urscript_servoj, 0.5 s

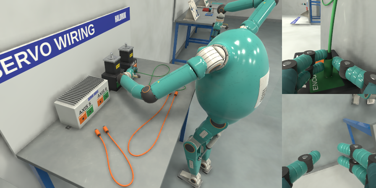R joints 51 131 -50 124 119 -71 -77, 267 -467 196, 1 1 -100, 0 100 1, 27, tips 0 -22 145, 12 21 147, -12 21 147. L joints 41 50 -34 74 134 -47 -86, 576 173 46, 38 -88 -27, -8 26 -96, 8, tips 0 13 144, 12 -10 146, -12 -14 146. Torso joints 480. Base. Camera -285 1066 699, 55 -61 -57, -75 -67 0
servoj([0.8929, 2.2814, -0.8809, 2.1569, 2.0773, -1.2476, -1.3497]) # right
rq_move(201) # right
set_thumb([0.000, -0.022, 0.145]) # right
set_index([0.012, 0.021, 0.147]) # right
set_middle([-0.012, 0.021, 0.147]) # right
servoj([0.7142, 0.8711, -0.5969, 1.2871, 2.3333, -0.8248, -1.5095]) # left
rq_move(239) # left
set_thumb([0.000, 0.013, 0.144]) # left
set_index([0.012, -0.010, 0.146]) # left
set_middle([-0.012, -0.014, 0.146]) # left
set_torso([0.480])
set_base([0.000, 0.000, 0.0000])

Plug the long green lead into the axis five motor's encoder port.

rq_move(202) # right
servoj([0.7084, 0.8799, -0.5914, 1.2949, 2.3357, -0.8300, -1.5070]) # left
rq_move(201) # left
set_thumb([0.000, 0.022, 0.146]) # left
set_index([0.012, -0.021, 0.147]) # left
set_middle([-0.012, -0.021, 0.147]) # left
